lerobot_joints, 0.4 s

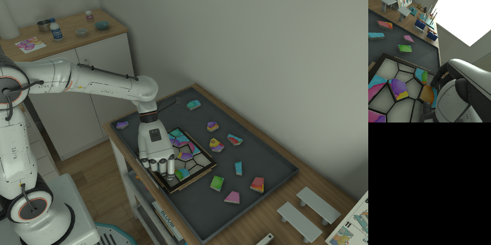R joints -8 8 119 -60 89 105, 474 -71 19, 0 0 -100, -31 -95 0, 29, tips 23 32 154, 23 102 157, 9 63 92, -14 60 81, -32 58 74. Torso joints 357. Base. Camera 194 -623 807, 41 61 -68, 82 -58 -3
{"j1.pos": -8.0, "j2.pos": 7.6, "j3.pos": 118.8, "j4.pos": -60.2, "j5.pos": 89.1, "j6.pos": 105.2, "grip.pos": 22, "thumb_x.pos": 23.3, "thumb_y.pos": 31.7, "thumb_z.pos": 154.4, "index_x.pos": 23.3, "index_y.pos": 102.2, "index_z.pos": 157.4, "middle_x.pos": 8.8, "middle_y.pos": 62.6, "middle_z.pos": 92.0, "ring_x.pos": -14.0, "ring_y.pos": 59.9, "ring_z.pos": 80.9, "little_x.pos": -31.5, "little_y.pos": 58.0, "little_z.pos": 73.9, "t1.pos": 357.2, "forward.pos": 0.0, "left.pos": 0.0, "turn_left.pos": 0.0}

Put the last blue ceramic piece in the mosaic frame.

{"j1.pos": -8.0, "j2.pos": 7.3, "j3.pos": 118.4, "j4.pos": -60.4, "j5.pos": 89.8, "j6.pos": 104.6, "grip.pos": 21, "thumb_x.pos": 23.3, "thumb_y.pos": 31.1, "thumb_z.pos": 154.4, "index_x.pos": 23.3, "index_y.pos": 101.9, "index_z.pos": 156.2, "middle_x.pos": 8.8, "middle_y.pos": 62.3, "middle_z.pos": 105.0, "ring_x.pos": -13.9, "ring_y.pos": 57.8, "ring_z.pos": 89.9, "little_x.pos": -29.5, "little_y.pos": 55.5, "little_z.pos": 80.8, "t1.pos": 357.2, "forward.pos": -0.1, "left.pos": 0.1, "turn_left.pos": 0.0}
